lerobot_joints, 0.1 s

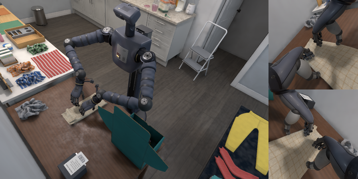R joints 74 35 -101 108 38 -51 69, 506 -35 42, -5 9 -99, 91 42 0, 60, tips 15 9 124, 21 84 125, 4 84 125, -12 84 121, -28 86 109. L joints 64 41 -89 108 42 -51 52, 508 70 42, -5 -9 -99, -88 48 1, 59, tips 15 -10 124, 21 -84 126, 4 -84 125, -12 -85 122, -28 -86 109. Torso joints 705. Base. Camera 868 768 1057, -55 -44 -71, -70 71 11
{"right_j1.pos": 73.7, "right_j2.pos": 34.7, "right_j3.pos": -101.3, "right_j4.pos": 107.6, "right_j5.pos": 37.9, "right_j6.pos": -51.1, "right_j7.pos": 69.1, "right_grip.pos": 63, "right_thumb_x.pos": 15.2, "right_thumb_y.pos": 9.1, "right_thumb_z.pos": 124.0, "right_index_x.pos": 20.7, "right_index_y.pos": 84.4, "right_index_z.pos": 125.2, "right_middle_x.pos": 4.1, "right_middle_y.pos": 84.2, "right_middle_z.pos": 125.1, "right_ring_x.pos": -12.2, "right_ring_y.pos": 84.2, "right_ring_z.pos": 121.3, "right_little_x.pos": -27.6, "right_little_y.pos": 86.2, "right_little_z.pos": 109.0, "left_j1.pos": 63.8, "left_j2.pos": 41.2, "left_j3.pos": -88.5, "left_j4.pos": 108.2, "left_j5.pos": 41.9, "left_j6.pos": -51.3, "left_j7.pos": 52.3, "left_grip.pos": 62, "left_thumb_x.pos": 14.9, "left_thumb_y.pos": -9.7, "left_thumb_z.pos": 124.4, "left_index_x.pos": 20.6, "left_index_y.pos": -84.2, "left_index_z.pos": 125.6, "left_middle_x.pos": 3.8, "left_middle_y.pos": -84.1, "left_middle_z.pos": 125.5, "left_ring_x.pos": -12.0, "left_ring_y.pos": -85.0, "left_ring_z.pos": 121.6, "left_little_x.pos": -27.8, "left_little_y.pos": -86.4, "left_little_z.pos": 109.3, "t1.pos": 704.8, "forward.pos": 0.0, "left.pos": 0.0, "turn_left.pos": 0.0}

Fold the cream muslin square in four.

{"right_j1.pos": 72.0, "right_j2.pos": 34.4, "right_j3.pos": -101.4, "right_j4.pos": 106.5, "right_j5.pos": 35.9, "right_j6.pos": -50.2, "right_j7.pos": 69.5, "right_grip.pos": 63, "right_thumb_x.pos": 15.1, "right_thumb_y.pos": 9.2, "right_thumb_z.pos": 124.1, "right_index_x.pos": 20.6, "right_index_y.pos": 84.3, "right_index_z.pos": 125.2, "right_middle_x.pos": 4.2, "right_middle_y.pos": 84.3, "right_middle_z.pos": 125.0, "right_ring_x.pos": -12.1, "right_ring_y.pos": 84.2, "right_ring_z.pos": 121.2, "right_little_x.pos": -27.1, "right_little_y.pos": 86.6, "right_little_z.pos": 109.6, "left_j1.pos": 62.2, "left_j2.pos": 40.8, "left_j3.pos": -88.8, "left_j4.pos": 106.9, "left_j5.pos": 40.1, "left_j6.pos": -49.7, "left_j7.pos": 52.1, "left_grip.pos": 63, "left_thumb_x.pos": 14.5, "left_thumb_y.pos": -9.6, "left_thumb_z.pos": 124.5, "left_index_x.pos": 20.5, "left_index_y.pos": -84.7, "left_index_z.pos": 125.5, "left_middle_x.pos": 4.2, "left_middle_y.pos": -83.7, "left_middle_z.pos": 125.2, "left_ring_x.pos": -12.0, "left_ring_y.pos": -85.0, "left_ring_z.pos": 121.5, "left_little_x.pos": -27.8, "left_little_y.pos": -86.6, "left_little_z.pos": 109.2, "t1.pos": 704.8, "forward.pos": 0.0, "left.pos": 0.0, "turn_left.pos": 0.0}
